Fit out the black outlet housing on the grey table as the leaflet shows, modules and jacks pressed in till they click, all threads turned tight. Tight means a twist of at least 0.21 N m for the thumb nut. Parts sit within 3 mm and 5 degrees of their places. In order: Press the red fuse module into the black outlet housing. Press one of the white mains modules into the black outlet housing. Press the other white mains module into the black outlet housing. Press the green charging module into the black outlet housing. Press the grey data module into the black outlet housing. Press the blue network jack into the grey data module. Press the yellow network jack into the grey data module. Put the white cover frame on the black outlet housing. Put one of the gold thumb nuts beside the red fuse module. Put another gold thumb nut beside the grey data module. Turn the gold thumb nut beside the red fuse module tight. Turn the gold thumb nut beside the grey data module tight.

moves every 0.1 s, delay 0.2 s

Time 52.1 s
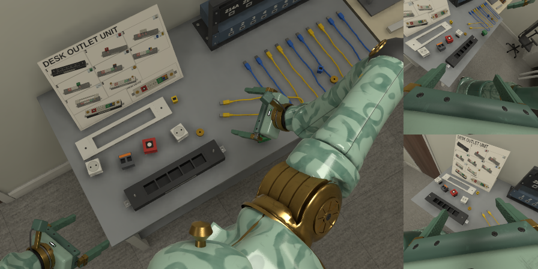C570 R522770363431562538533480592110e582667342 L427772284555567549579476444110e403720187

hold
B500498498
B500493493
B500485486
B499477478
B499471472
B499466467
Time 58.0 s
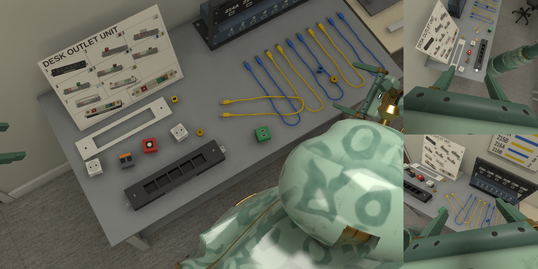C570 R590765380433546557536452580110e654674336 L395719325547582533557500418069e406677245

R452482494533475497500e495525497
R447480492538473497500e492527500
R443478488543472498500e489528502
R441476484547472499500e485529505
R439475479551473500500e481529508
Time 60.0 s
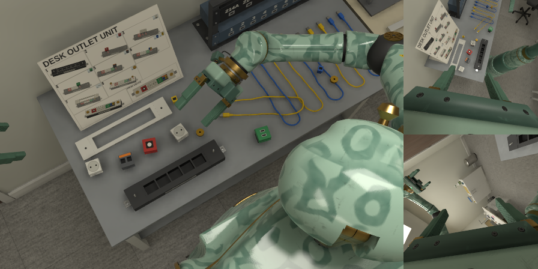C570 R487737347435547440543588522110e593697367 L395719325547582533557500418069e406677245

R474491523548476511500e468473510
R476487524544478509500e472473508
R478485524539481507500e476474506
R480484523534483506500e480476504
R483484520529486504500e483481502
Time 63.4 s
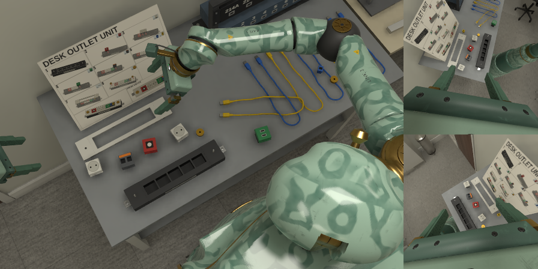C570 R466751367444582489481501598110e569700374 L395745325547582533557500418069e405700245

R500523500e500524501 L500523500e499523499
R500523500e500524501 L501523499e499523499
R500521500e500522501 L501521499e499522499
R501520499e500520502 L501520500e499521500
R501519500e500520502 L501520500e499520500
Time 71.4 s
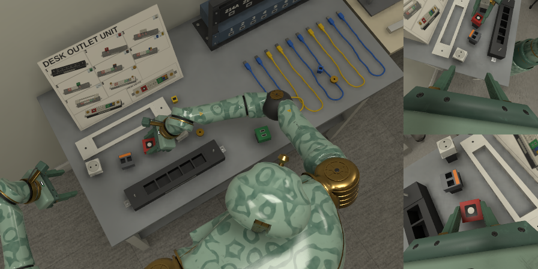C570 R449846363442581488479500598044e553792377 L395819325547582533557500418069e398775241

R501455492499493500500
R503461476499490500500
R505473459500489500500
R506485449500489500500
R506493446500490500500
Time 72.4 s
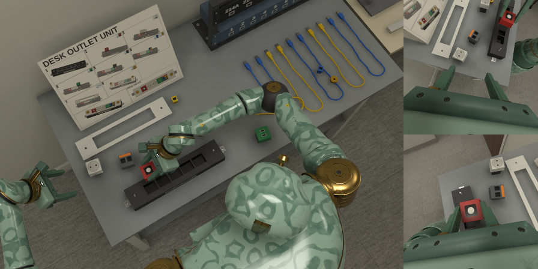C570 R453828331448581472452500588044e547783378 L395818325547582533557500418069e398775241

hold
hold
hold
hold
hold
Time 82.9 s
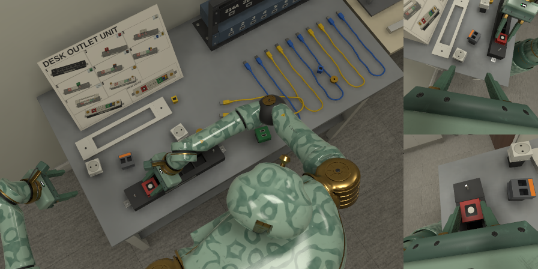C570 R452845327444577468449499586044e548794374 L396818325547582533557500418069e398775241

hold
hold
hold
R501499499501500498500
R501498499
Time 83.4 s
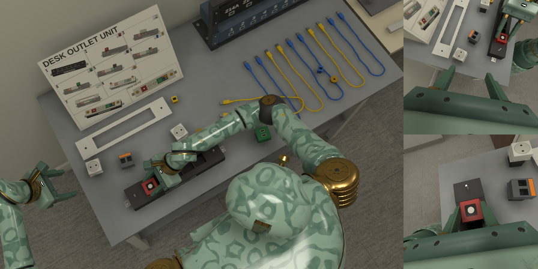C570 R452845327445577468449499586044e548794374 L395818325547582533557500418069e398775241

hold
hold
R501499499500500500500
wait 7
R501499499500500500515 L500501501
L499505506500502500500
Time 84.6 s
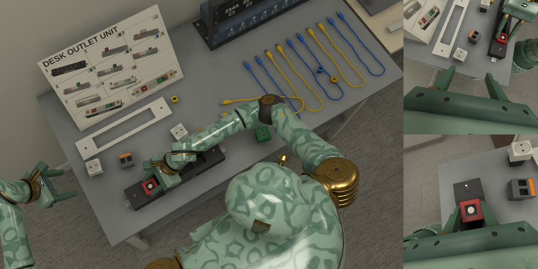C570 R452845327445578469449499586044e548794374 L395819325547582533557500418069e398775241

R501498500500500499500 L497512513500505500496
L494520522500509500500
R500497501 L492525527500512501500
R500486501500501500500 L493527525500511501500
R500474503500503500500 L495525520500509501500
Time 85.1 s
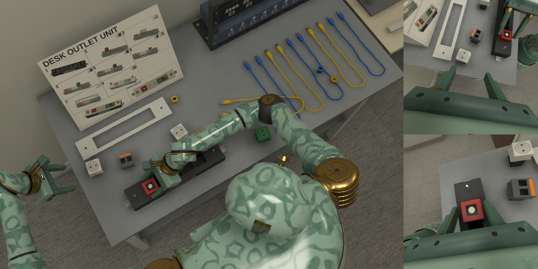C570 R452845327446578468449500586059e548793374 L393826334551582527546500411065e399779255

R504470517501507499500 L496522513500507501500
R509473534501512499500 L498517507500505501500
R513478547500514499500 L499510502
R515482553500515499500 L500503500
R516485555500515499500
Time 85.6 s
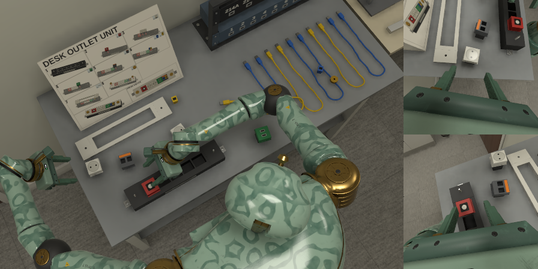C570 R456832339443579478463499593059e554785380 L391837340554582520536500407065e402782269

R518487554501515500500
R521488554501514500500
R524489553500514499500
R527490552500514499500
R529490550500515499500
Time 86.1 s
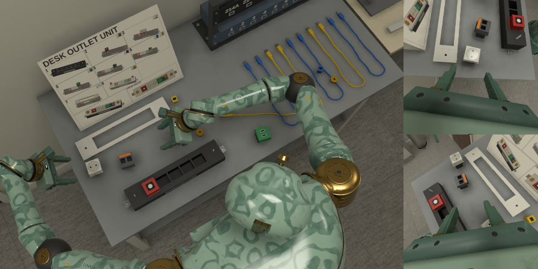C570 R466825368440580494489500599059e571780386 L391837340553582521536500407065e402782269

R532491548500515499500
R535493547501514499500
R537494546501514499500
R539494544500515499500
R542495542500514499500
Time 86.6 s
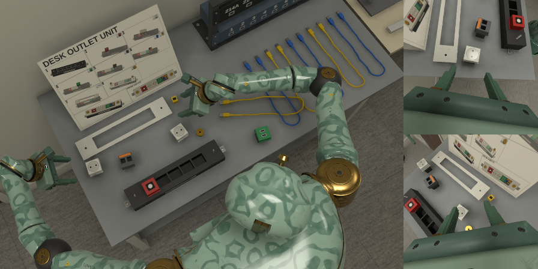C570 R483821394441580510515499599059e588776387 L391837340553582521536500407065e402782269

R544496540500513499500
R546498537500513499500e534491493
R547499535500513499500
R549499533500514499500
R550499531500516499500
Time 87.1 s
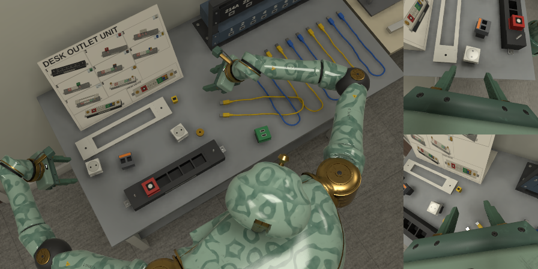C570 R507819414447581523539499592059e607772383 L391837340553582521536500407065e402782269

R551501529500516499500
R548501527500514499500
R538500521500511499500 L500500500
R526500514500508499500
R514500507
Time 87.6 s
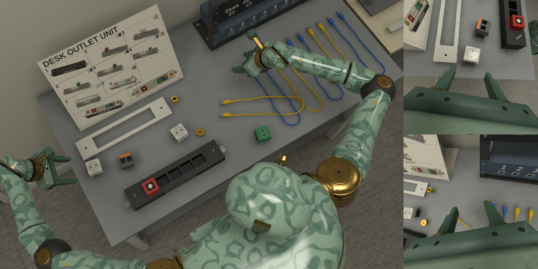C570 R531819429455582536561499579059e621770377 L391837340553582521536500407065e402782269

hold
hold
hold
L509502503
R500500500 L518505507
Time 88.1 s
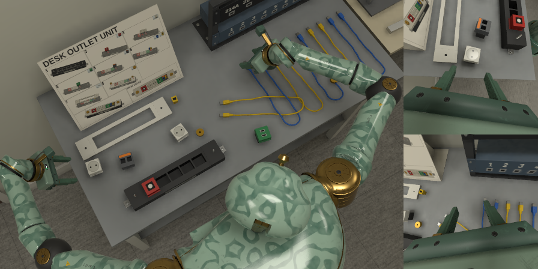C570 R535820431457582537564499577059e622770376 L391837340553582521536500407065e402782269

L525509510
L528510512
L526513510501499500500
L520513508
L513513505
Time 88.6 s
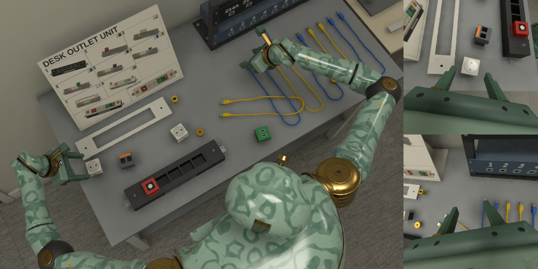C570 R535820431457582537564499577059e622770376 L403842345553582521536500407065e403786268

L508513503500500500500
L503508501
L501503500
hold
hold
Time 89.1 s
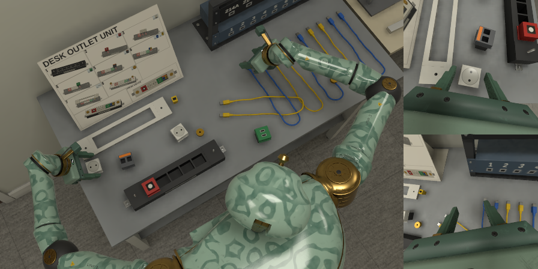C570 R535820431457582537564499577059e622770376 L407847347553582521537500407065e404789269

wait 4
L500501499
L500502499500501500494
hold
L500500500
hold
hold
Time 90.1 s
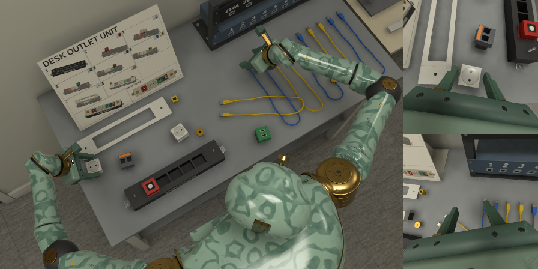C570 R535820431457582537564499577059e622770376 L407848347553582521536500407059e404790269

L500499500500500500471
hold
hold
L501500499
hold
hold
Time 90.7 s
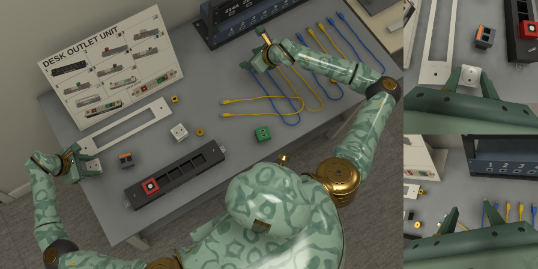C570 R535820431457582537564499577059e622770376 L407848347553582521536500407044e404790269

hold
L500488500
L500475500500499500500
L502461499
L508454498500498500500
L523460498500497500500
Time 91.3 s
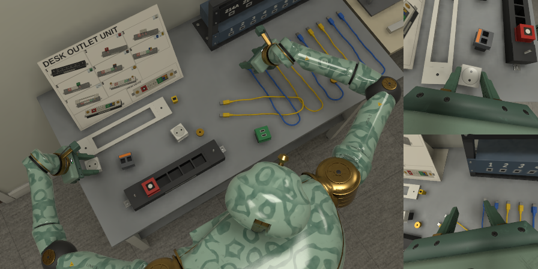C570 R535820431457582537564499577059e622770376 L407841347553582521537500407044e402786267

L538470496500497499500
L548481495500497499500
L552489495500497499500
L554494495500497499500
L553496494
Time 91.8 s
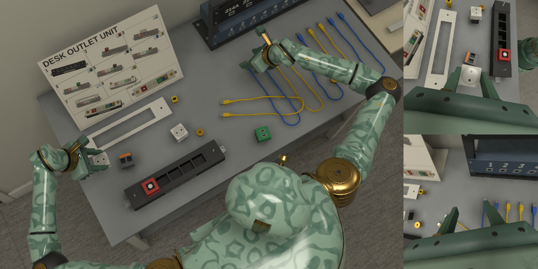C570 R535820431457582537564499577059e622770376 L424825345551583524542501409044e401784259

L554498494500498499500e505513500
L554500494500497499500
L554502495500497499500
L553504494500498499500
L550507495500498500500
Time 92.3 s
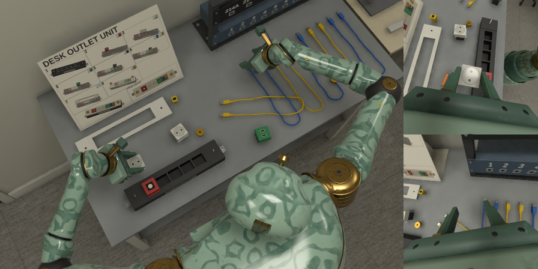C570 R535820431457582537564499577059e622770376 L452824342550583527547500412044e403790260

L544510495500497500500
L532514496
L518514498501499499500
L508510499
L502503499500499500500
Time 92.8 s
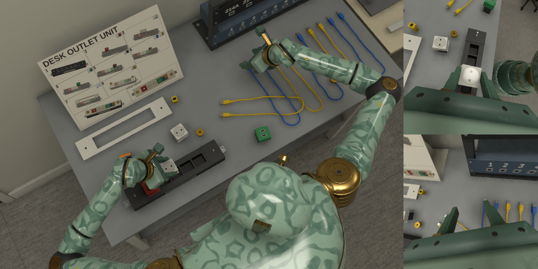C570 R535820431457582537564499577059e622770376 L473830340549583528550500413044e407798265

L500500499
hold
hold
hold
hold
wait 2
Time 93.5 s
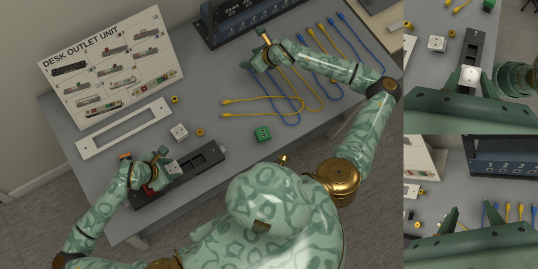C570 R535820431457582537564499577059e622770376 L474831339549582529551500414044e408798264

L501506502500501500500
L502513504
L502518503
L501519501
L500516500
L500512499
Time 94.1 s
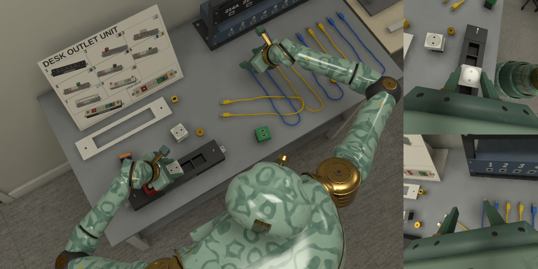C570 R535820431457582537564499577059e622770376 L475838341549582528550500413044e409801265

L500506499
L500502500
hold
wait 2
L500500500
L500502500
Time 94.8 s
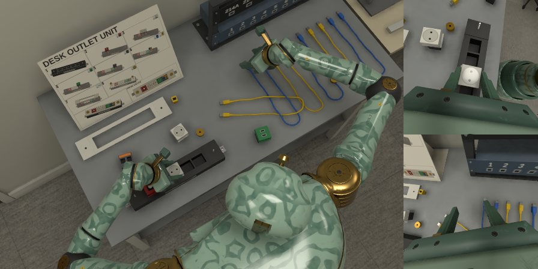C570 R535820431457582537564499577059e622770376 L475842341549582528550500413044e410802264

L500504500
L500505500
L500506499
L500506499
L500505500
L500505500
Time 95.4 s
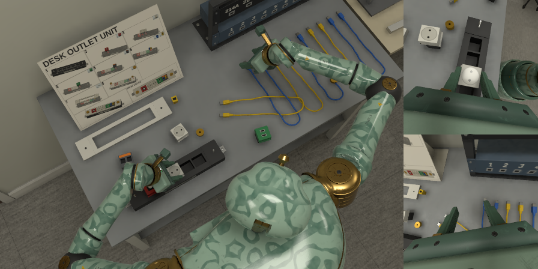C570 R535820431457582537564499577059e622770376 L475845341549582528550500413044e410803263

L500505500
L500506500
L500508500
L500511500
L500513500
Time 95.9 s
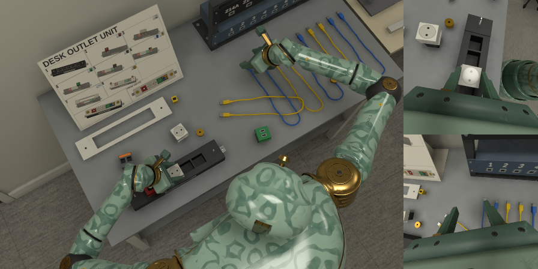C570 R535820431457582537564499577059e622770376 L475846341549582529550500413044e411804263

L500516500499500500500
L500517500
L499500500
hold
L500500501499500501500
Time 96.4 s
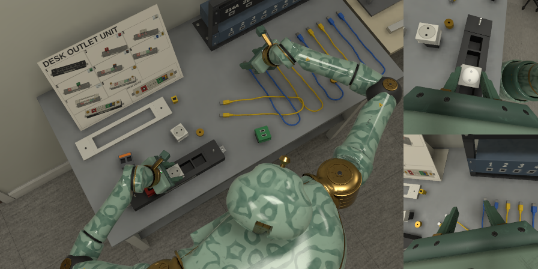C570 R535820431457582537564499577059e622770376 L475846341550581529550500413044e411804262

hold
hold
hold
L500499500
L500498500
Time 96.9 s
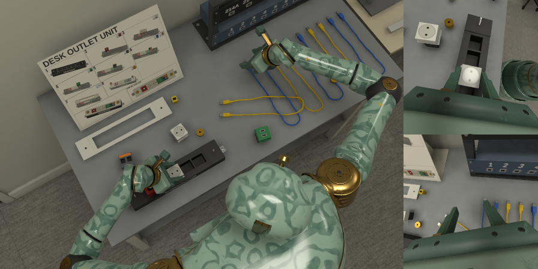C570 R535820431457582537564499577059e622770376 L475846341550582529550500413044e411804262

L500498500499500501500
hold
hold
L500499500500500500500
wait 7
R499499499500499500500 L500499500500500500515
R492495497500496500500
R482490495500492500500 L500498500499500501500
R473485491500487500500 L500498499
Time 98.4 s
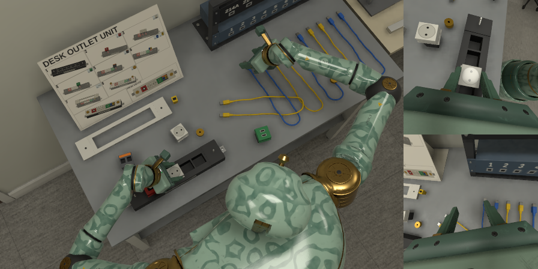C570 R534819431457582537563499578059e622770376 L475846341550582529550500413057e411804263

R467483488500483500500 L500497499
R466482486500482501500 L500488499500499500500
R467485485500482501503 L499478501500497500500
R470488484500481500500 L492472506500491500500
R472491483500481500500 L484472510500486500500
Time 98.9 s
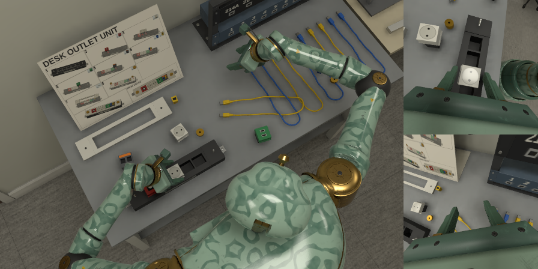C570 R519812425448582524540499591059e612769382 L475842341549582529551500414059e410802264

R471494479500481500500 L474476516500483500500
R470497475500482500500 L468482519500483500500
R472503472500482500500 L463486520500483500500
R475508469499481501500 L460487518500482500500
R479515465499481501500 L458488515501482500500
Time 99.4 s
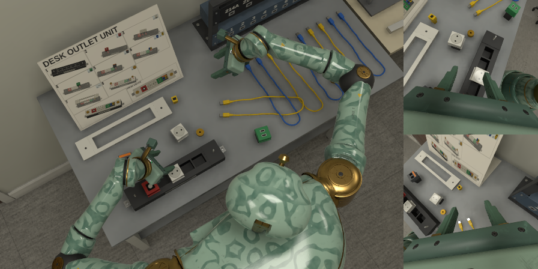C570 R503809415443582505507499600062e601769386 L463830348539582541572500430059e407797263

R483520464500482500500 L456489512501482500500
R486523465500482500500 L455490509500482500500
R488524468500481500503 L454490507500482501500
R491525472500482500500 L454492504500482501500
R493526476500483500500 L453493500500482500500
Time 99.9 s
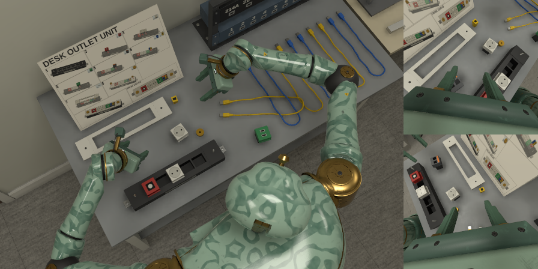C570 R493818397445582485473500596062e593775387 L440824355524582551591499458059e404793259

R495529481499484500500 L451495496500483500500
R497532486499485500500 L450495493500483501500
R498527491500488500500 L454496492500483501500
R500518496500492500500 L459497492501482500500
R501509499500496500500 L461498490501482500500
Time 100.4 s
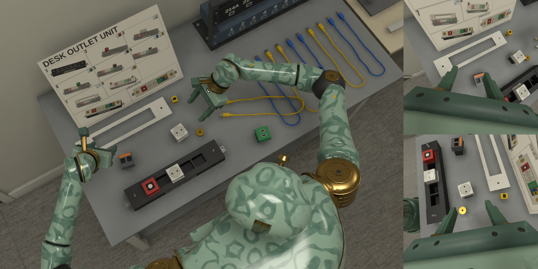C570 R490835386452582468444500583065e586782386 L412821354505582556600500491059e402788252

L463498490500484501500
L470498492499488501500
L480499494500492500500
L490499496
hold
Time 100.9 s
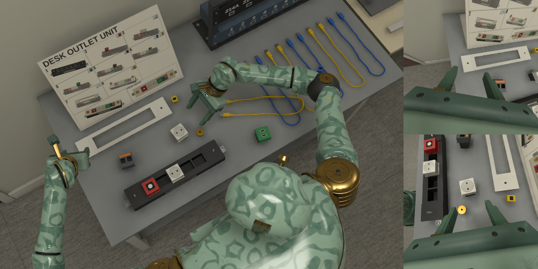C570 R490837386454582466441500581065e585782386 L396820350491582556599500515059e401786248

hold
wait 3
L501499500
hold
L501499500500499500500
hold
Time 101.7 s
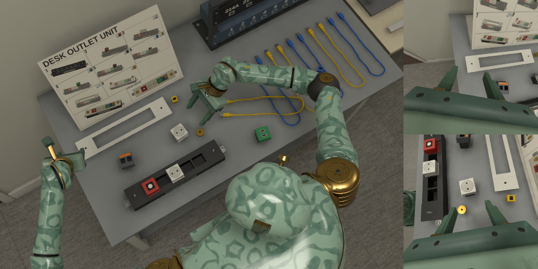C570 R490837386454582466441500581065e585782386 L394820350490582556599500517059e401786248

hold
R492502493
R484505486
R477508481501499500500 L500500499
R473510479
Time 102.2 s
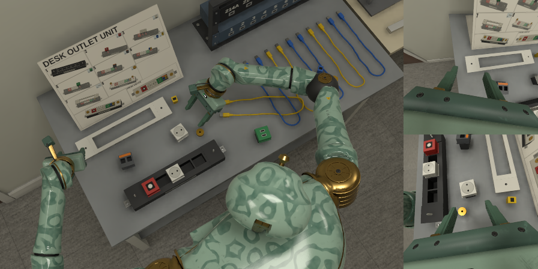C570 R487838383454582466441500581065e583783386 L394820350490582556598500518059e401786248

R476512481500499501500
R481513484
R488514489
R493513494
R497508498
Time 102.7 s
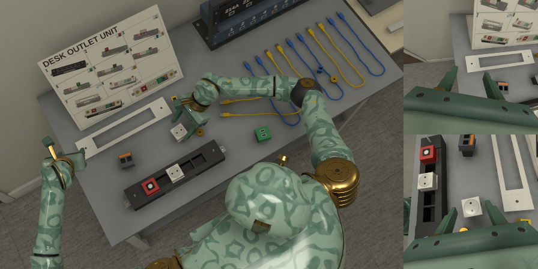C570 R476845375454582465440500580065e572788384 L394820350490582556598500518059e401786248

hold
hold
R501499499
hold
hold
hold
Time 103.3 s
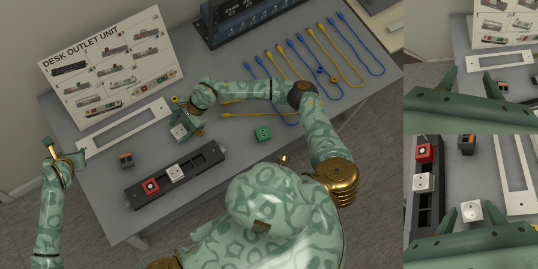C570 R475847374454582466440500580065e572789383 L394820350490582556598500518059e401786248

R500501500
R500502500500499499494
R500502500
R500500500500500500500
R501500500
hold
